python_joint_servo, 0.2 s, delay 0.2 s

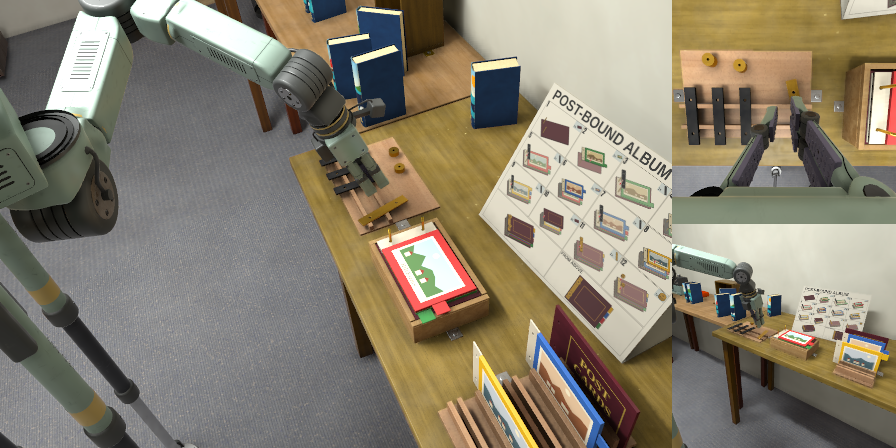R joints -59 108 93 128 95 66 -59, 679 -57 79, 32 -8 -94, -24 -97 0, 16. Torso joints 592. Camera 281 -781 817, 28 65 -71, 84 -53 -15
arm.servo_j([-1.026, 1.877, 1.620, 2.238, 1.652, 1.157, -1.035])
arm.gripper.move(0.016)
torso.move(0.592)

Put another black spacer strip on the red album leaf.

arm.servo_j([-1.123, 1.840, 1.668, 2.206, 1.671, 1.119, -0.901])
arm.gripper.move(0.027)
